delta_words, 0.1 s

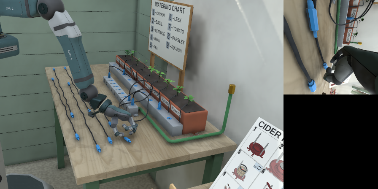R -21 584 939, 33 65 -69, 91 -3 41, 10, tips 18 29 107, 18 65 108, 6 43 74. Base. Camera 1427, 2 39 92, 100 -6 0

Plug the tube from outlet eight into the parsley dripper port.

R down 4 near 1 tipaway 0 open 1t500499500i500500500m500500499 B500500500
